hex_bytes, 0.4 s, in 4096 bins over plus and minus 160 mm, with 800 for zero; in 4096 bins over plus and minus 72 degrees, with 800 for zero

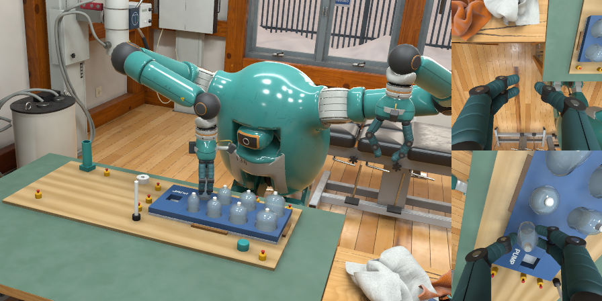R -23 621 1311, 1 100 -1, 13 -1 -99, 25, tips 0 -22 144, 12 21 146, -12 20 146. L 430 447 1192, 0 100 -1, -92 0 39, 24, tips 0 21 146, 12 -20 147, -12 -20 147. Base. Camera 690, 2 36 93, 100 -6 0

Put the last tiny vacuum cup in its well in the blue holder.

7F9804888800800800CEF80076B82D80088882580086F81E800800800800800800CD5800800800800800800800800800800800800
